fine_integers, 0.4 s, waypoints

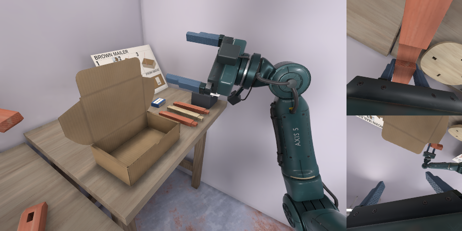R 486 -122 389, 57 81 12, -62 52 -59, 110. L 613 421 239, 25 10 -96, -84 52 -16, 44. Base. Camera 117 -19 468, 84 -19 -51, -22 -98 0
48632,-12198,38919,-10445,10199,2645,11000,61280,42141,23906,-14219,24943,-494,4389,0,0,0

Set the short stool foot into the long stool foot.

45433,-7571,40587,-11048,4808,0,11000,60256,36979,35032,-12975,25090,-3064,3389,-4,3,0
